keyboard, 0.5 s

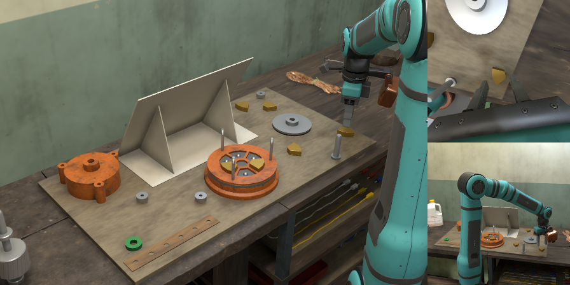R 376 775 1334, 0 100 0, 32 0 95, 46. Camera 841, 0 54 84, 100 0 0

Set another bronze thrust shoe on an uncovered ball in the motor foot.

> f27 e1
